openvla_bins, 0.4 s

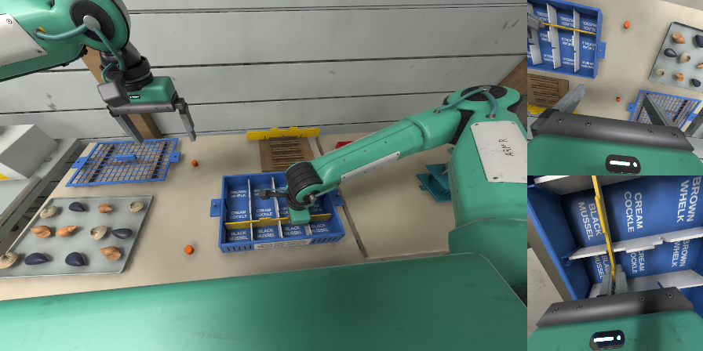R 92 140 568, 0 60 80, -10 -79 60, 4. L -225 -90 403, 0 62 79, -100 7 -6, 110. Base. Camera 577, 0 -61 -79

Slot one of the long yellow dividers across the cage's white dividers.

128 128 128 128 127 129 60 128 128 128 128 128 128 255 128 128 128
